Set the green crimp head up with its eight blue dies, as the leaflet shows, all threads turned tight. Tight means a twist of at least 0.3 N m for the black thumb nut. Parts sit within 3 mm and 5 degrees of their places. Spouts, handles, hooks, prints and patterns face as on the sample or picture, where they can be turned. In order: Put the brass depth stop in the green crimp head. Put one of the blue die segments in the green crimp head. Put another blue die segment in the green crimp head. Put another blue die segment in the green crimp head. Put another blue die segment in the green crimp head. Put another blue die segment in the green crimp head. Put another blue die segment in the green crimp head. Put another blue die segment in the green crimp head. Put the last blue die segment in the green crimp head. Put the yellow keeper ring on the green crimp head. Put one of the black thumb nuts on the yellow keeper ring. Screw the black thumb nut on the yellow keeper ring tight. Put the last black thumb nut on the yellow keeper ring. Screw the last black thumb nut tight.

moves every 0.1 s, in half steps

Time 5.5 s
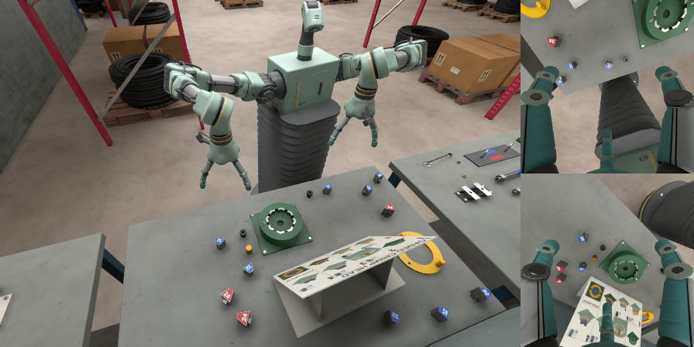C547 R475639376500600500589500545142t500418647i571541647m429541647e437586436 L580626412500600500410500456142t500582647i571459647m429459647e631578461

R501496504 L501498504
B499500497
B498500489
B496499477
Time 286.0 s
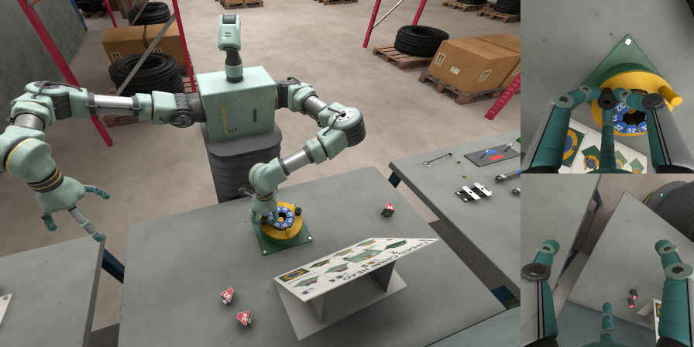C547 R382639337500600500596500530142t500418647i571541647m429541647e354585402 L505690368500600500509500600022t500519646i517491646m483491646e565601390

Li481510489
L502498500498532500500
L502498500498512500500
hold
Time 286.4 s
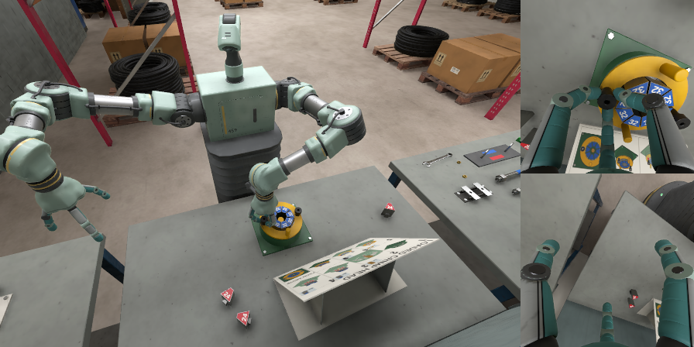C547 R382639337500600500596500530142t500418647i571541647m429541647e354585402 L505690368500600500538500592022t500518646i517492646m484491646e564599391

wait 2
Lt500488495i485507492m515507492
L502496500t500496499i495503498m505503498
Lt500501500i501500500m499500500
L500494500500496500500t500502500i501499500m498499500
L500494500500478500500t500503500i502498500m497498500
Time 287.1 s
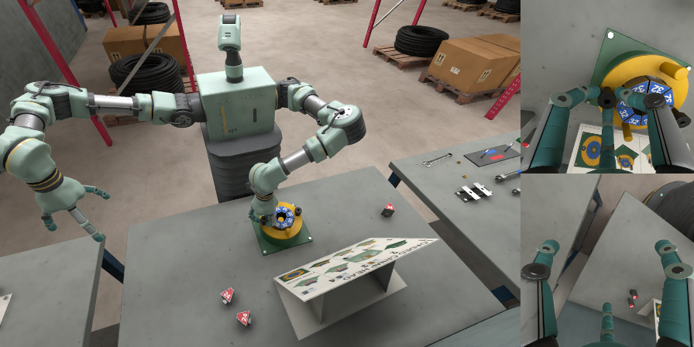C547 R382639337500600500596500530142t500418647i571541647m429541647e354586402 L505690368500600500539500592026t500521647i520491646m482490646e564599391

L500494500500454500500t500504500i503498500m497498500
L502496502498418500500t500505499i504497500m496497500
L502496502498384500500i503497500
L501494504498362500500
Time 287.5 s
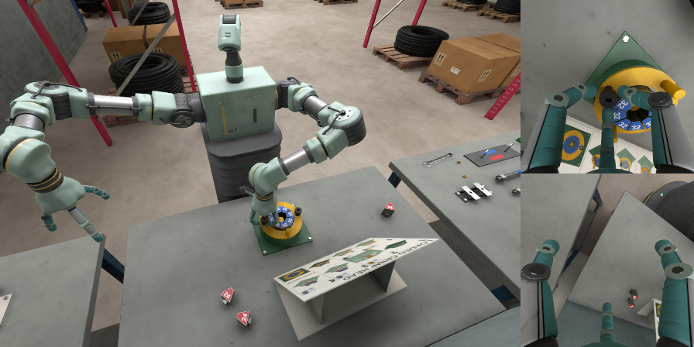C547 R382639337500600500596500530142t500418647i571541647m429541647e353586402 L505689368500600500499500600036t500526646i523488646m478488646e565600391

L501494504500348500500
L501494504500344500500e514534501
L501496504500342500500
L502498502500342500500
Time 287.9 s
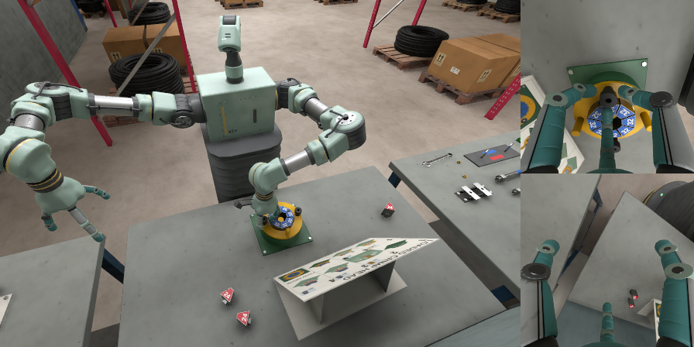C547 R382639337500600500596500530142t500418647i571541647m429541647e354586402 L505689368500600500428500569037t500527646i523487646m478487646e567604391

L502498502498342500500
L502496502498342500500
L501498504498342500500
L501498504500342500500
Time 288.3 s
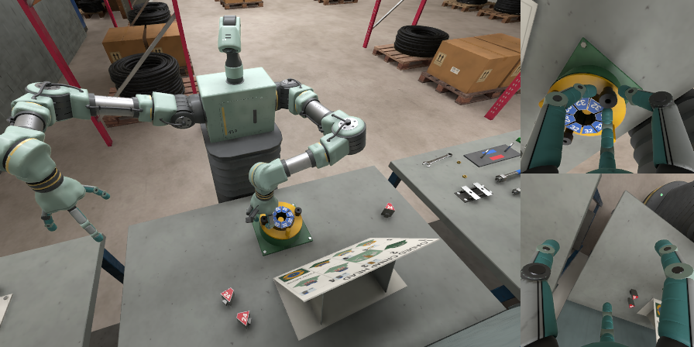C547 R382639337500600500596500530142t500418647i571541647m429541647e354586402 L505689368500600500400500495037t500527646i523487646m478487646e568609391

L501498504500342500500
L502498502500342500500
L502498502500342500500
L502498502500342500500
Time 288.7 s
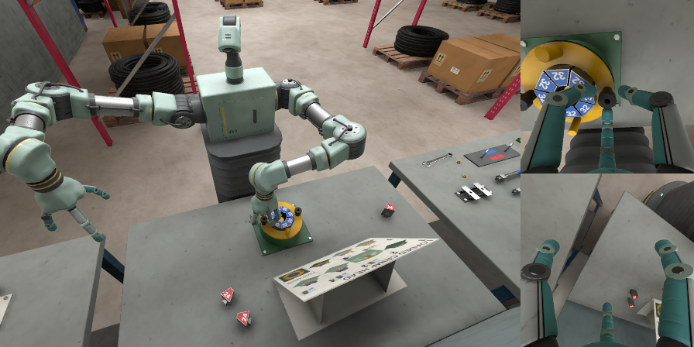C547 R382639337500600500596500530142t500418647i571541647m429541647e354586402 L505689368500600500434500425037t500527646i523487646m478487646e570614391

L502498502498342500500
L502498502500342498500
L501498504500342498500
L501498504500342500500e504552503
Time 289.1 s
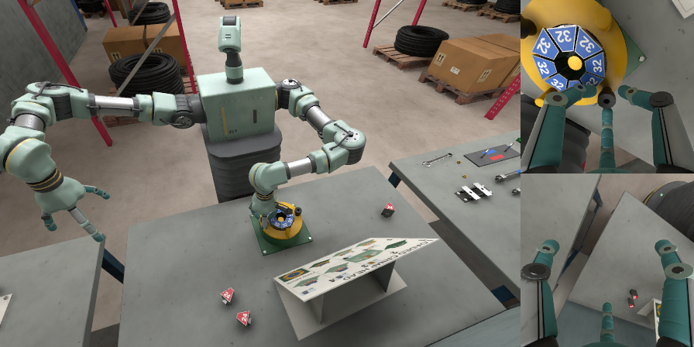C547 R382639337500600500596500530142t500418647i571541647m429541647e354586402 L505689368500600500510500400037t500527646i523487646m478487646e571620391

L502498502498342500500
L502498502500342500500
L502498502500342500500
L499498504500342500500
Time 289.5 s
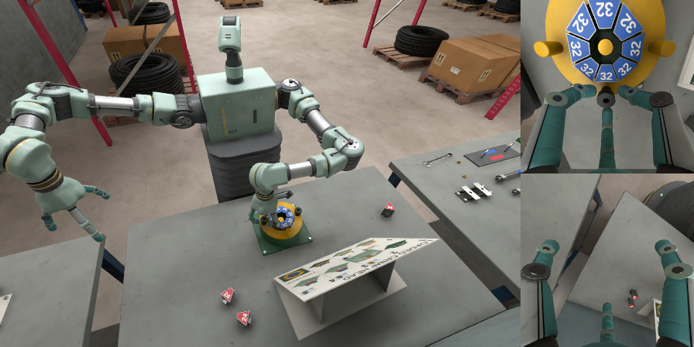C547 R382639337500600500596500530142t500418647i571541647m429541647e354586402 L505689368500600500572500431037t500527646i523487646m478487646e572627392

L499498504500342498500
L499498504500342498500
L501498504500342500500
L502500502500342500500
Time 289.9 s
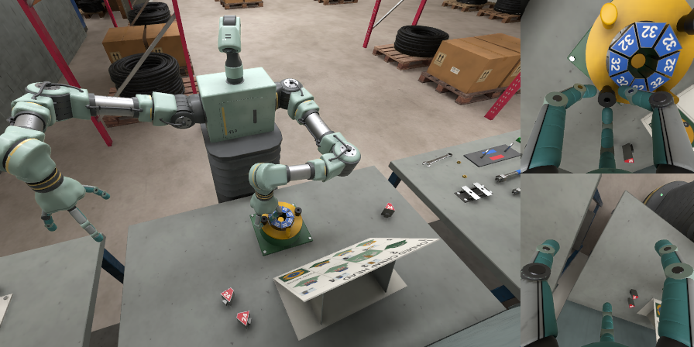C547 R382639337500600500596500530142t500418647i571541647m429541647e354586402 L505689368500600500599500515037t500527646i523487646m478487646e571634392

L502500502500350500500
L502502502500386500500
hold
hold
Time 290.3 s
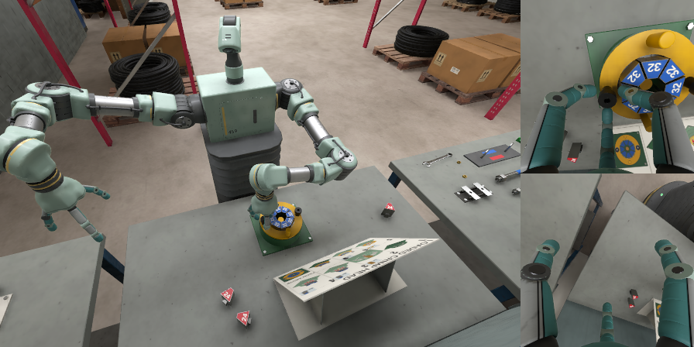C547 R382639337500600500596500530142t500418647i571541647m429541647e354586402 L505689368500600500575500566037t500527646i523487646m478487646e570641393

hold
hold
hold
Lt500497500i497501500m502501500
Lt500496500i496502500m503502500
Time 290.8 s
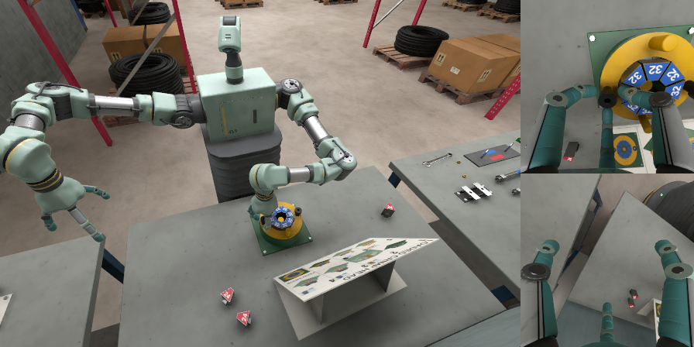C547 R382639337500600500596500530142t500418647i571541647m429541647e354586402 L505689368500600500573500568035t500525646i522487646m478488646e570641394

L501496504
Lt500496500i496502500m503502500
Lt500496500i496502500m503502500
Lt500496500i496502500m503502500
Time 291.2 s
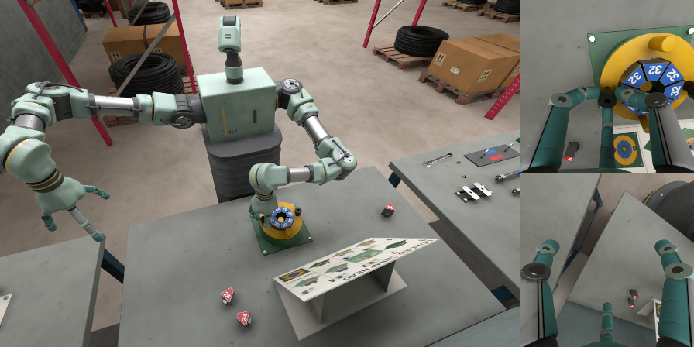C547 R382639337500600500596500530142t500418647i571541647m429541647e354586402 L505689368500600500573500568027t500521646i518489646m481490646e570641394

Lt500501500i496502500m503502500
Lt500498499i497502498m502501499
Lt500492496i489506494m510505495
Lt500485494i482510490m517509491
L502498502t500484493i480511488m519511489
Li481511489
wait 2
L502496502500506500500
L502498502500544500500
